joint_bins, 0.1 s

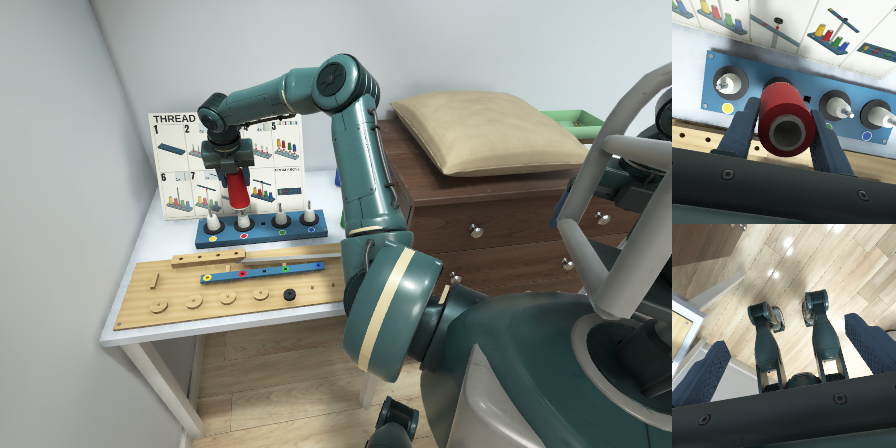R joints 123 19 -87 99 -57 98 -97, 352 -21 1063, 0 0 -100, 0 -100 0, 110. L joints 135 30 103 79 55 60 -60, 274 718 936, 20 16 -97, 65 -76 1, 45. Torso joints 282. Base. Camera -216 168 1417, 66 35 -66, 50 -87 4

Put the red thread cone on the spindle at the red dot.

128 128 128 128 128 128 128 255 127 129 130 128 129 126 127 86 128 128 128 128
